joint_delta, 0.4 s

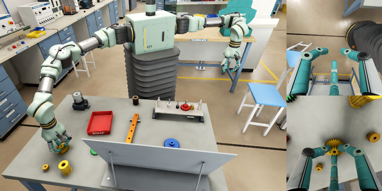R joints 90 68 -118 55 -95 79 -129, 446 -647 27, 0 0 -100, 1 -100 0, 22, tips 0 -18 146, 17 10 146, -17 10 146. L joints 93 79 -89 126 -125 113 -77, 354 389 165, 0 0 -100, 7 -100 0, 38, tips 0 27 147, 23 -14 147, -23 -13 147. Torso joints 358. Base. Camera 1039 -430 687, -75 27 -61, 36 93 -3

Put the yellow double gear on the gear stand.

R520507496512486516501484t500508497i490494495m511494495 L500500500500500500500501t500500500i500500500m499499500 B500500500
